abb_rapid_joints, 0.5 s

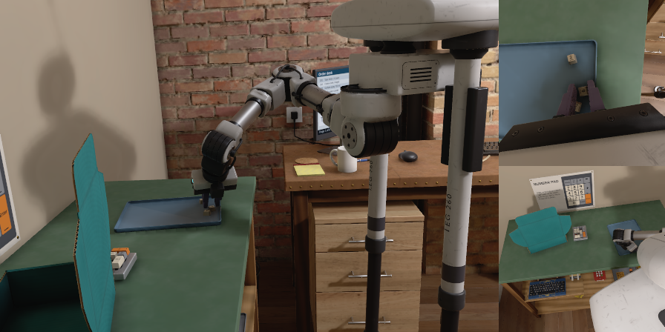R joints 87 105 -101 133 -110 97 137, 565 -263 28, 0 -58 -82, -100 1 0, 22. Torso joints 602. Base. Camera 832 965 475, -29 -92 -27, -95 31 -5
MoveAbsJ [86.7,105.3,-100.9,132.8,-110.4,97.4,137.2], vmax, fine, tool0;
g_MoveTo 22.0;
Set_torso [601.7];
Set_base [0.0,0.0,0.0];

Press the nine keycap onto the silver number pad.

g_MoveTo 0.0;
Set_base [-0.1,0.1,0.0];
